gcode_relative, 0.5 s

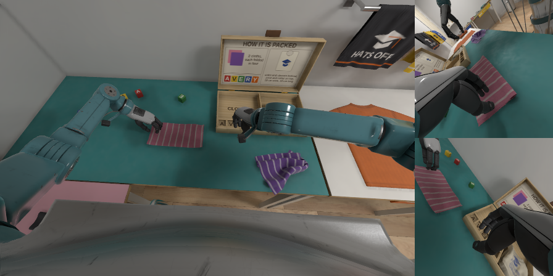R 440 -100 923, 0 1 -100, 94 35 0, 31, tips 15 24 125, 22 70 125, 4 70 125. L 484 276 819, 0 -3 -100, 0 100 -3, 24, tips 15 -27 124, 21 -67 125, 4 -66 125. Base. Head 3 60. Camera 112 4 1418, 50 3 -87, 6 -100 0

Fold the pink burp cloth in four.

T1 G91 G1 X0.0 Y0.0 Z0.0 A0.0 B0.0 C0.0 S31.1
T2 G91 G1 X0.4 Y-1.9 Z-11.2 A0.0 B0.0 C0.0 S23.9
